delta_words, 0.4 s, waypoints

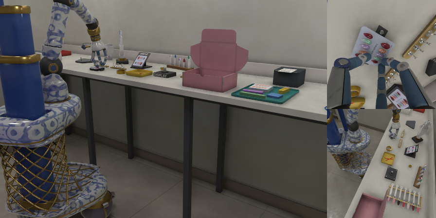R -391 315 1946, 13 98 16, 60 -20 77, 19, tips 0 -35 146, 7 4 147, -7 4 147. Base. Camera 1153, 0 30 95, 100 1 0

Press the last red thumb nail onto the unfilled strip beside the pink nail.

R right 0 tipnear 1 tipleft 1 close 1t500500500i499500500m500500500
